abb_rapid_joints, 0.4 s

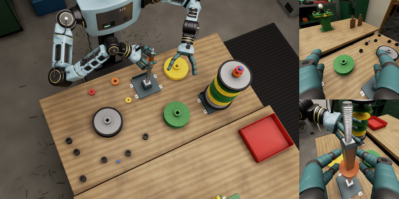R joints 63 32 -53 132 60 -66 116, 405 71 335, 38 77 -50, 90 -44 -1, 27, tips 19 -23 130, 19 20 129, -19 29 131, -19 -29 131. L joints 4 61 3 135 67 -49 97, 501 196 295, 74 -54 -40, -58 -81 0, 112, tips 19 66 131, 19 -66 131, -19 -66 131, -19 66 131. Torso joints 622. Base. Camera 982 -342 1589, -29 23 -93, 44 89 8
T_ROB_R: MoveAbsJ [62.9,32.5,-53.3,131.9,60.4,-65.9,115.7], vmax, fine, tool0;
T_ROB_R: g_MoveTo 26.6;
T_ROB_R: Set_thumb [18.6,-23.0,130.2];
T_ROB_R: Set_index [18.6,19.8,129.5];
T_ROB_R: Set_middle [-18.6,28.6,131.4];
T_ROB_R: Set_ring [-18.6,-28.9,131.5];
T_ROB_L: MoveAbsJ [4.0,61.2,3.3,134.9,66.7,-48.9,96.8], vmax, fine, tool0;
T_ROB_L: g_MoveTo 111.7;
T_ROB_L: Set_thumb [18.5,66.1,131.1];
T_ROB_L: Set_index [18.6,-66.1,131.0];
T_ROB_L: Set_middle [-18.6,-66.1,131.1];
T_ROB_L: Set_ring [-18.6,66.1,131.0];
Set_torso [621.6];
Set_base [0.0,0.0,0.0];

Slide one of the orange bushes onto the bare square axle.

T_ROB_R: MoveAbsJ [46.6,38.3,-63.6,131.6,43.5,-51.4,111.0], vmax, fine, tool0;
T_ROB_R: g_MoveTo 26.4;
T_ROB_R: Set_thumb [18.6,-22.9,130.1];
T_ROB_R: Set_index [18.6,19.5,129.4];
T_ROB_R: Set_middle [-18.6,18.9,129.5];
T_ROB_R: Set_ring [-18.6,-19.5,129.6];
T_ROB_L: MoveAbsJ [3.9,61.1,3.3,134.9,66.5,-48.7,96.8], vmax, fine, tool0;
T_ROB_L: Set_middle [-18.6,-66.1,131.0];
T_ROB_L: Set_ring [-18.6,66.2,131.0];
Set_base [-0.1,-0.2,0.0];
